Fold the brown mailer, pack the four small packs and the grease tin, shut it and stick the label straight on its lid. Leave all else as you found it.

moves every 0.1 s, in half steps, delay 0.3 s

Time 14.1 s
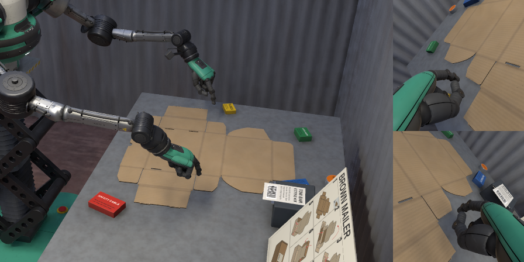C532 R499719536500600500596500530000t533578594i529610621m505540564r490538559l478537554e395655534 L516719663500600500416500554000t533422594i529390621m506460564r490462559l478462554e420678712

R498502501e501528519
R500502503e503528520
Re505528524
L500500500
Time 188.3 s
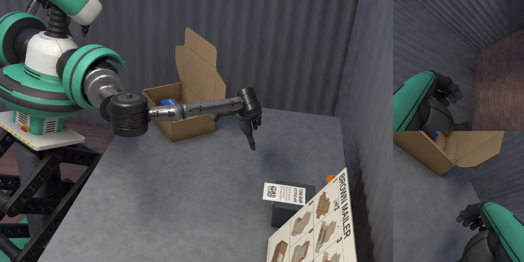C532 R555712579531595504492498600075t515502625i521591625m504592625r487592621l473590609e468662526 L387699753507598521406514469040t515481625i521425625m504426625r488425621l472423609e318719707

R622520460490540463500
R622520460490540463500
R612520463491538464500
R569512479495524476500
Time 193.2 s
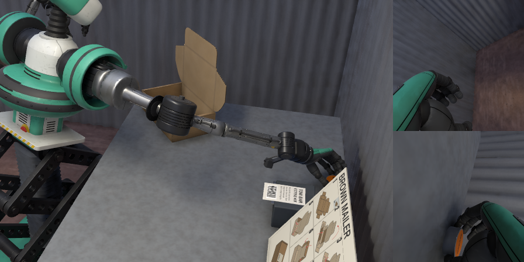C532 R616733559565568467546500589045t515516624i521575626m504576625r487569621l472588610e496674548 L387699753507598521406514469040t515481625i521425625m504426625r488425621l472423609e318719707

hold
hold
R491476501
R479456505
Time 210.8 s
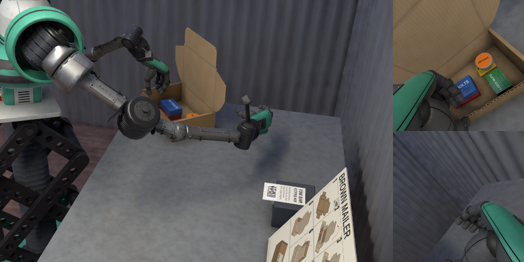C532 R556706616470526592595500531063t515508625i521586625m504586625r487586621l472588609e471672539 L476705644488599494413486453026t515474624i521433626m504433625r488432621l472430609e396691679

R485498521 L497538500t500499500i500501500m500499500r500503500l500503500
R469498542 L497574500497502500500t501491498i500505499m500502500r500506500l500506500
R463500552 L497576500t500498500i500503500r500501500l500502500
R468498548 L497558500t500496500i500505500m500504500r500504500l500505500
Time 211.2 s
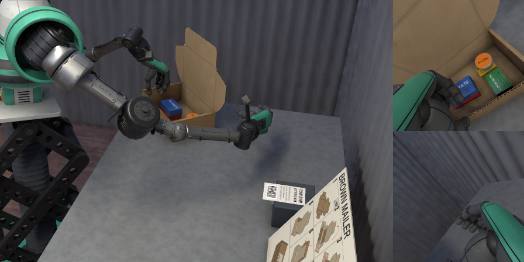C532 R556706616470526592595500532063t515508625i521586625m504586625r487586621l472588609e471672539 L476705644488599494413486453026t515474624i521433626m504433625r488432621l472430609e396691679

R480500530 L497534500i500504500m500504500r500504500l500505500
L500512500t500497500i500505500m500504500
Lt500497500i500505500m500504500r500505500l500506500
Lt500497500i500505500m500504500r500504500l500505500
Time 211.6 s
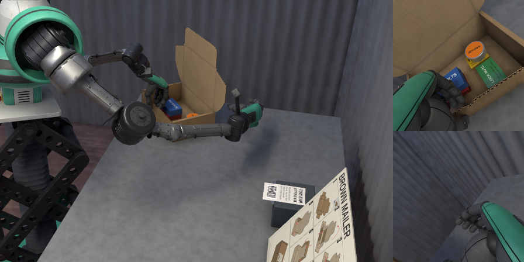C532 R548706627470526592595500532063t515508625i521586625m504586625r487586621l472588609e468675537 L475721643487599493413485454018t515469624i521437626m504435625r488436621l472435609e390694679

Lt500497500i500505500m500504500r500504500l500506500
Lt500497500i500505500m500504500r500505500l500505500
Lt500496500i500505500m500504500r500505500
R500498500 Lt500501500i500504500m500504500r500505500
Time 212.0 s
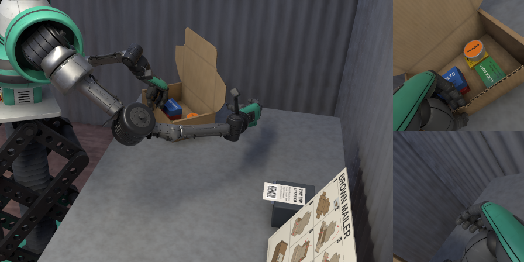C532 R548706627470526592595500532063t515508625i521586625m504586625r487586621l472588609e468675537 L475722643488599493413486453009t515466624i521443625m504440625r488442621l472443609e389695679

Lm500505500
Lm500505500
Lt501489497i500507497m500501499r500504500l500504500
Lt503473489i499515493m500504497
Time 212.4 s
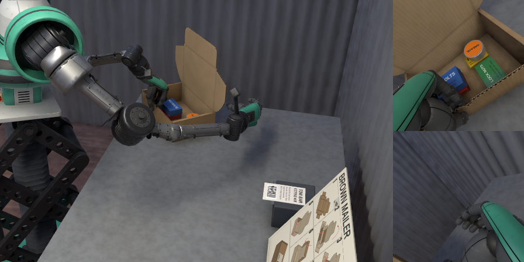C532 R548706627470526592595500532063t515508625i521586625m504586625r487586621l472588609e468675537 L475722643488599493413486453003t515465624i521448626m504445625r488448622l472447609e389695679

L499504498t505460479i498522489m501507495
R496500498 L500508500t505459477i496523488m501508495r501507496
R482500493 L500512500t505460477r502508496
R469500488 L500516500i497524487
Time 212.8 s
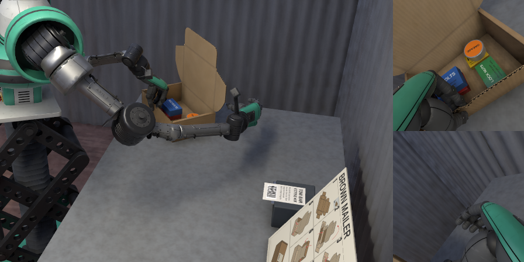C532 R548706627470526592595500532063t515508625i521586625m504586625r487586621l472588609e468675537 L475722643488599493413486453000t516463624i524450625m504449624r487450622l472450609e389695679

R464500484500498500500 Lm500506497
R463500483500496500500 Lt506460477
R462500486500496500500
R460500490500494500500t501497500
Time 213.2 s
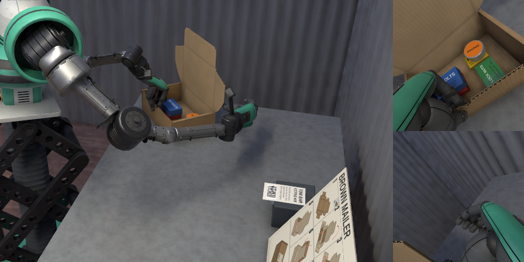C532 R543705625470526592595499532062t515509625i521586625m504586625r487586621l472588609e466676532 L476722643489599493412487454000t515462624i521451625m505450623r488450622l472451609e389695679

R460500497501494502500
R461500504501494502500t501493500
R463492514500494500500
R467482522500492500500t502491500e502486486
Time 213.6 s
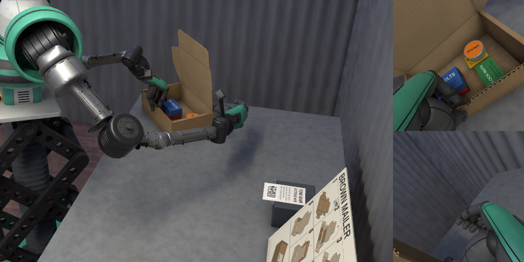C532 R534705622467526591594499535059t514512625i521586625m504586625r487586621l472588609e461676524 L476722643489599493412486454000t515462624i521451625m505450623r488450622l472451609e389695679

R472478530500492500500t502491500
R479476533500494500500t502498500i500498500m500497500r500497500l500497500
R484478532500496500500t501505500m500499500
R486480528498496501500t502518499i500492500m500496500r500495500l500495500
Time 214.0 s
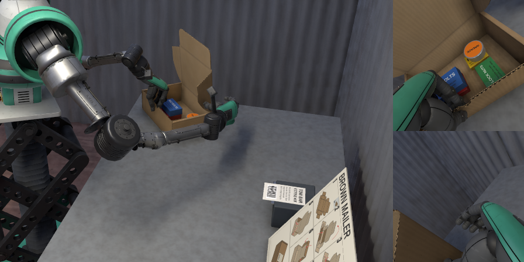C532 R527704624463526589592500538061t514510625i521586625m504586625r487586621l472588609e460675520 L476722643489599493412487454000t515462624i521451625m505450623r488450622l472451609e389695679

R489482525t503531495i500486499m500493499
R492484526500496500500t503534492i500482497m500490498r500495500l500495500
R494484526t503529491i500483497m500488498r500492500l500493500
R495486524500496500500t500487503i500503501m500500501r500498500l500497500
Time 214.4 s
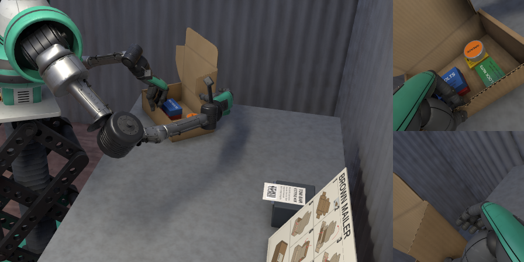C532 R522698631459526587591500542051t514516624i521581626m504583625r487582621l473584609e462673520 L476722643489599493412487454000t515462624i521451625m505450623r488450622l472451609e389695679

R497492522t500485505i500503501r500495500l500495500
R499496523500498500500t500490504i500502501m500503501r500496500l500496500
R503500520500498500500t500509497i500497499m500498499r500498500l500499500 Lt507460477m500505498r501508495
R503500518500498500500t500497501i500498500m500497500r500498500l500498500
